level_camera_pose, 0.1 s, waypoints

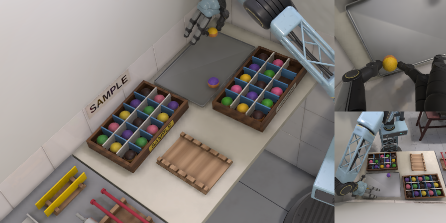R 15 1424 1609, -6 100 -4, -86 -7 -51, 38, tips 0 -33 176, 30 116 165, 0 29 178, -30 111 168. Base. Camera 1508, -10 77 63, 99 13 0
R504856652494600496414493449038t500500500i500500500m500500500r500500500 B500500500

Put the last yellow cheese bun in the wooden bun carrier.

R509849647494600496414493449023t500502499i500501499m500496499
